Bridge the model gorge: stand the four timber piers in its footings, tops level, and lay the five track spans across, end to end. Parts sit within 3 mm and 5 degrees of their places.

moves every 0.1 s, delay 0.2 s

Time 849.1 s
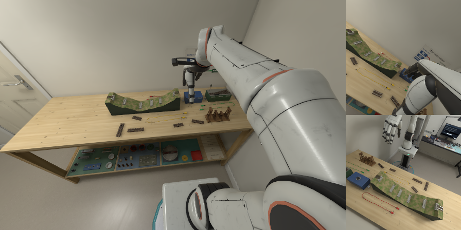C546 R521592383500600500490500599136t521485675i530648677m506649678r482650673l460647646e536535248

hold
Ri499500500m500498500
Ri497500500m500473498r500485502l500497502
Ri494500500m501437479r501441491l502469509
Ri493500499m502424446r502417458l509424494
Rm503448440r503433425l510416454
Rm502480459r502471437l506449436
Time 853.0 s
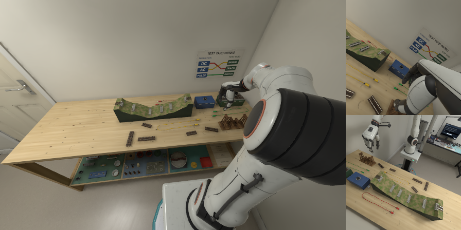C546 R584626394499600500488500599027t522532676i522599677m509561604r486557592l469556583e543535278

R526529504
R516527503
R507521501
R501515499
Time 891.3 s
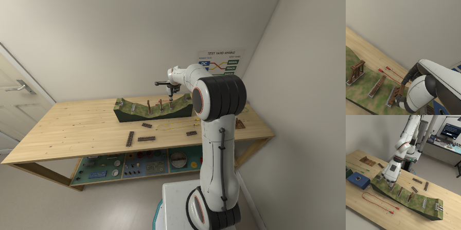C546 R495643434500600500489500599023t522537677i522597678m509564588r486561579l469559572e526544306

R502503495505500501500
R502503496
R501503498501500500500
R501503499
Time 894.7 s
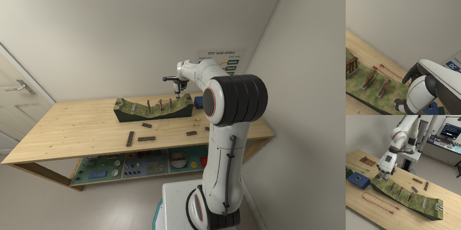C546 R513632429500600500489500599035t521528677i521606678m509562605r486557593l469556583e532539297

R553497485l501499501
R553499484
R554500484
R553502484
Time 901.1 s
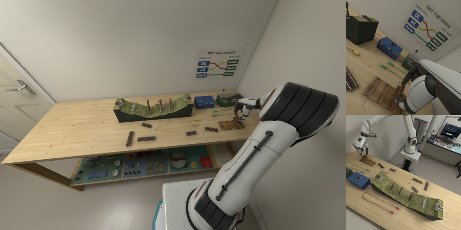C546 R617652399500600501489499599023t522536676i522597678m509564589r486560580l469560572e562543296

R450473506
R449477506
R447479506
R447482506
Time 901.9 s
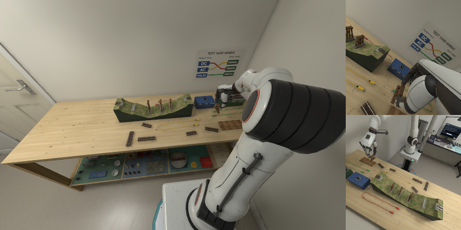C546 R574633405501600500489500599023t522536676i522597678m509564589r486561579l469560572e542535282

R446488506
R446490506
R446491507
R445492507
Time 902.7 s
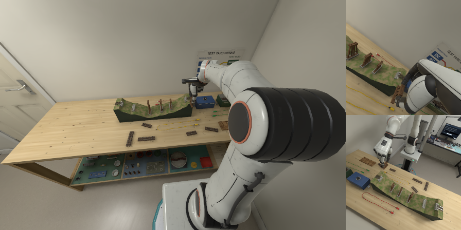C546 R527624411501600500489500599023t522536676i522597678m509564589r486561579l469560572e535534279

R445495506
R445496506
R446497507
R446498507
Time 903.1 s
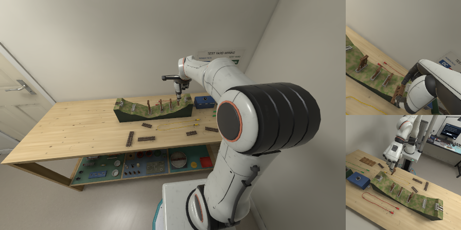C546 R503623414501600499489501599023t522536676i522597678m509564589r486561579l469560572e531535284

R445499506
R446500506500500501500
R445501506
R447502506
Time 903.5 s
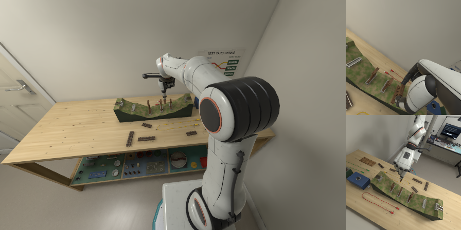C546 R479622418501600499489501599023t522536676i522597678m509564589r486561579l469560572e523538292

R446503506
R446505506
R446507506
R447509506
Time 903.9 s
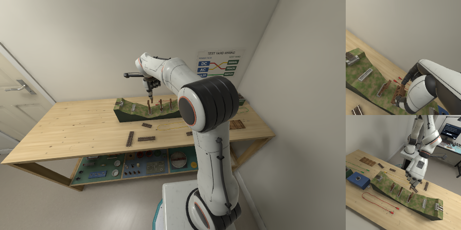C546 R455624421501600499489501599023t522536676i522597678m509564589r486561579l469560572e513544302

R448512506
R451518506
R456523505
R469525503
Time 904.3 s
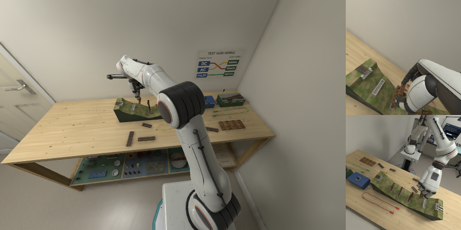C546 R431629424502600499489502599023t522536676i522597678m509564588r486561579l469560572e500555311

R482525502
R494520501
R500514500
R502506499
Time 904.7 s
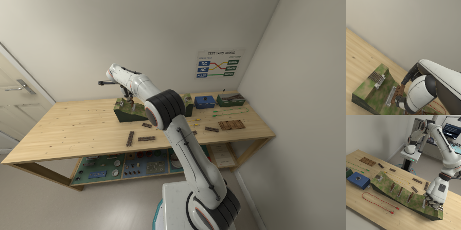C546 R419640425502600499489502599023t522536676i522597678m509564589r486561579l469560572e493562315

R502501499500500501500
hold
hold
hold
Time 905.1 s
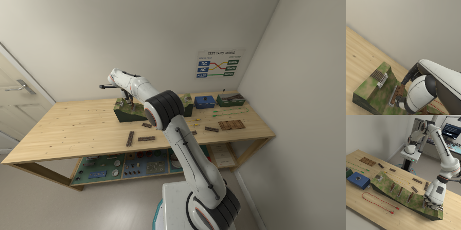C546 R419643425501600499489501599023t522536676i522597678m509564588r486561579l469560572e493562315

hold
R502499499
R503499499t500509498
R503498499
R502498499
hold
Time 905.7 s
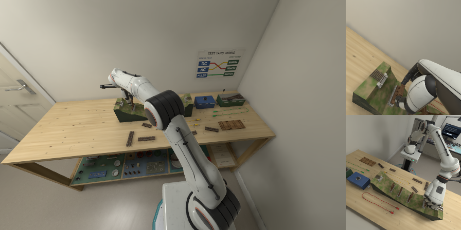C546 R419643425500600499489501599023t521536676i522597678m509564588r486561579l469560572e494562315

hold
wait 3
R502500499501500500500
R502501498503500501500
R502502497505500501500
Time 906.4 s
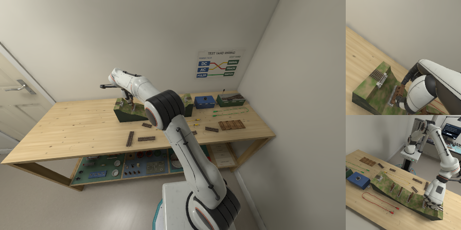C546 R420643425500600499489501599023t521536676i522597678m509564588r486561579l469560572e494562315

R502502497505500500500
R501502497504500500500
R501502498
R502503498
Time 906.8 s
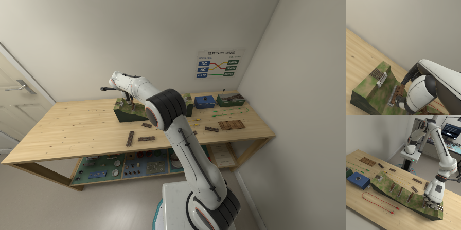C546 R420645425500600505489495599023t521536676i522597678m509564588r486561579l469560572e495559312

R502503498
R502502499498501500500
R501501502496501500500
R501502503495500500500
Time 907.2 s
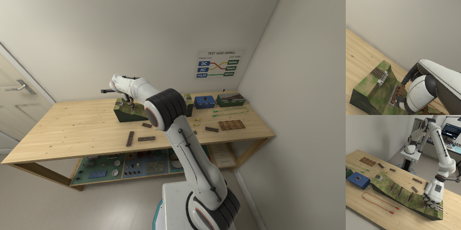C546 R420646424500600506489494599023t521536676i522597678m509564589r486561579l469560572e495559312

R500503502496499500500
R500502501498500500500
R501500500499500500500
hold
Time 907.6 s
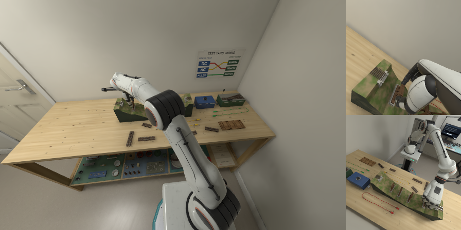C546 R420648425500600500489500599023t521536676i522596678m509564589r486561579l469560572e493562315

hold
R501500499
Rt500507499i500495500
Rt500495502i500506502m500499503r499500500
Rt500478503i499530503m500499508r500499502l501499502
Rt499461501i499540500m500498512r500498505l502497504
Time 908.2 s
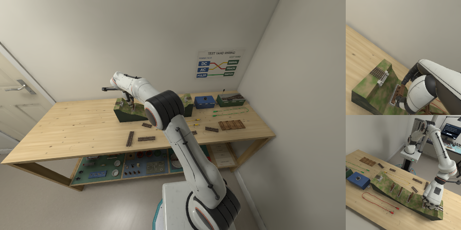C546 R420648426500600499490501599024t521536676i521597678m509564589r486561580l469560572e493563316

Rt501458497i501540496m499499512r500497510l501497509
Rt501472496i501522496m499500508r500498507l500498506
Ri501510497m500500504
Rt500495499m500500502r500500503l500500502
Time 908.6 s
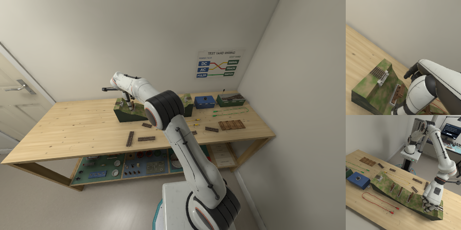C546 R420648426500600499490501599088t521493677i521643678m509562603r486557588l470556579e494563315

Rl500500502
Rr500500503l501500502
Rt500505502i500495502r500500503l501500503
R501493499t500511501i500486502
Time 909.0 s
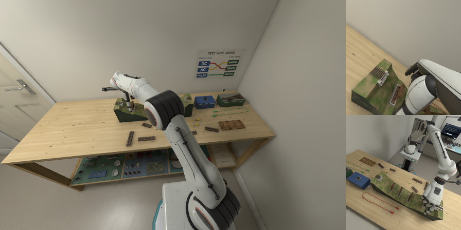C546 R420648426500600499490501599100t521484675i522648676m509562606r486557591l469556582e494563315

R501484499t500513501i500482502
R504477494t500511500
R508476486i500490500
R513484477i500489500
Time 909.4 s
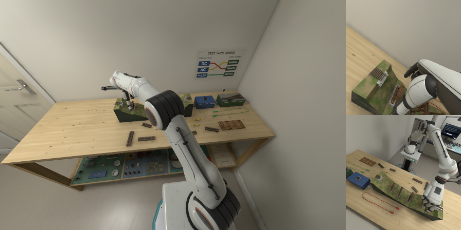C546 R420644425500600499489501599080t521496677i522631678m509562606r486557594l470556585e495561314

R517494469t500502499i500489500
R519503465t500509500i500489499
R519507466t500512500i500489492
R520511466t500510500i500488485
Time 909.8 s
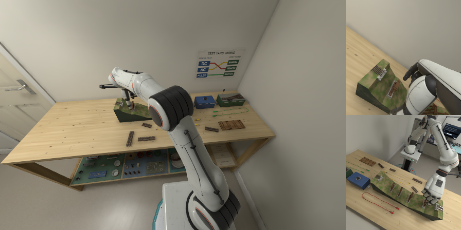C546 R425639415500600500489500599067t522502677i522618678m509562606r486557594l470556585e501550304

R519512466t500511500i502489481
R519513466t500510497i500497491
R518514466t500510491i501497494
R518516467t500511483
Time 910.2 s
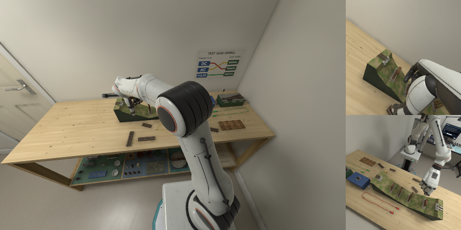C546 R433644400500600500489500599044t522517677i523601660m509562606r486557594l470556585e508543295

R518517468t501510481
R518518468t500504490
R517518469t501503495
R517520469500500500500t499499503i500498499m500500499r500500499l500500499
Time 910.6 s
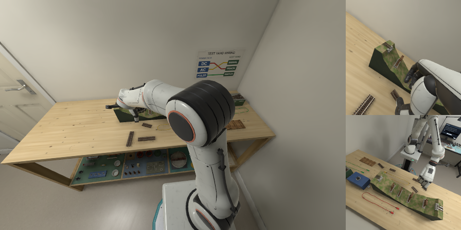C546 R441651387500600500489500599028t523532657i524600656m509562606r486557594l470556585e514539287

R517522470t500498503i500501500m501500500l500499500
R515524472t500499500i500499500m501500500
R514526474t501503498i500498500m500500499r500500499l500500499
R513527479t501506497i501495499m500499495r500500496l501501496
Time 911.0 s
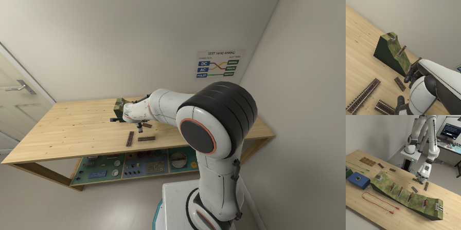C546 R448661374499600501489499599029t522530659i524599656m509562605r486557593l470555585e518537282

R509526485t501502497i500501500m499500500r500500501l501500500
R505522492t500500498
R502517496l500500502
R501509499t500499500m500500501
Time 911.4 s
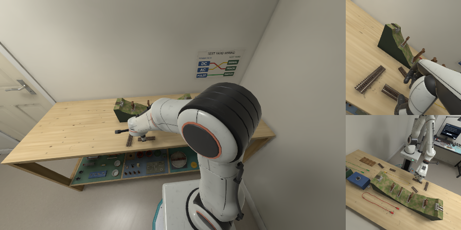C546 R452672366500600500489500599024t523535655i524597656m509561603r486557592l470555583e516537283

hold
hold
hold
hold
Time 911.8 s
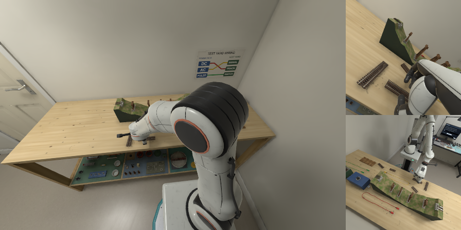C546 R452676365500600500489500599026t523533654i524599656m509562605r486557594l470556584e515538284

hold
R501500500
hold
R501499500
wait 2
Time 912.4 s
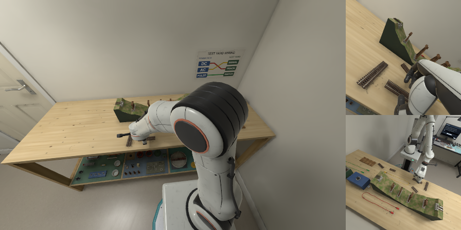C546 R452676366500600500489500599026t523533654i524599656m509562605r486557594l470556584e514538284

R501499500
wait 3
R502504499
R503510499
R504513499
R503513499t501503500i500498500
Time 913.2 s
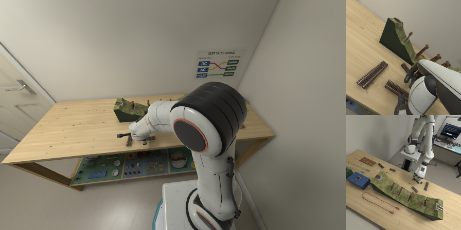C546 R452678365500600500489500599026t523533654i524599656m509562605r486557594l470556584e513538285

R502512500t501504500i500499500r500500499
R501509500t500506499i500496499m500500497r500500497l500500498
R501505500t500501500i500499500m500500501r499500500l501500500
Rt500502499i500497499m500500499r500500499l500500499
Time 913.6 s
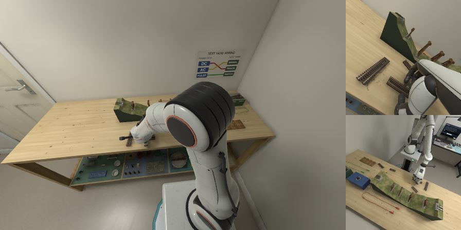C546 R453683365500600500489500599021t524537654i524597656m509562604r486557593l470556584e511540288

R501499499t500497501i500501501m500500502r500500502l500500501
Rt500501500i500498500m500500499r500501500
Rt500501501i500499501m500500501r500500501
Rt501507500i501493500
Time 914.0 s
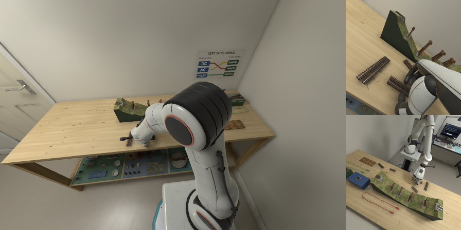C546 R453684365500600500489500599020t524537654i524596656m509561605r486557593l470556584e510540288

Rt500511500i501489500
Rt500501499i500498499
Rt500502498i500498498m500500496r500501496l501501497
Rt501505497i501495496m500500495r500500496l501501496
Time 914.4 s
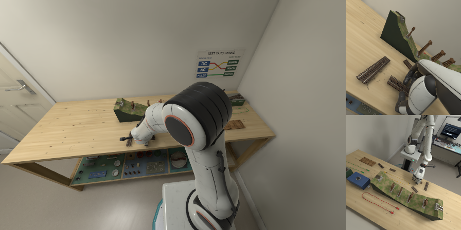C546 R453684365500600500489500599012t524543655i524591657m509561605r486557594l470556584e510540288

Rt501505498i501495498m500500495r500500496
Rt501506499i501494499m500500495r500500496l501501497
R501498500t500502500i500498500m500500496r500500496l501501497
R501498500m500500496r500501496l500501497
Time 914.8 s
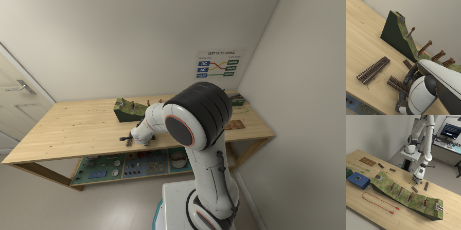C546 R453684365500600500489500599011t524544653i525590655m509561598r486557588l470557580e510540288

R501498500t500502500i500498500m500501498
R501497500m500501500r499501499
R501496500t500503500l500499500
R501496499i500497499m500500501r500501501
